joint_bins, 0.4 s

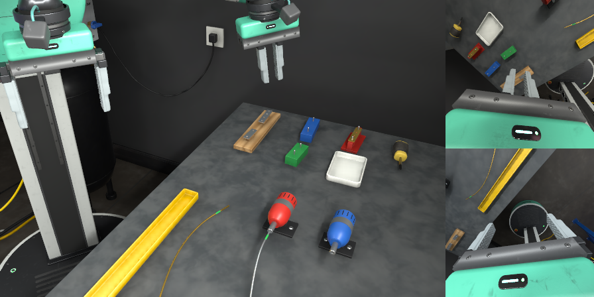R joints 95 13 -87 101 -84 93 -92, 498 49 1117, 0 0 -100, 0 -100 0, 110. L joints 35 73 -23 123 75 -112 22, 450 453 1082, 4 16 -99, -25 -95 -16, 18. Torso joints 710. Camera 1092 17 1403, -75 38 -55, 45 89 0

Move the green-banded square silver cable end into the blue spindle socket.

128 127 128 128 128 128 129 255 202 92 22 114 79 144 109 42 129
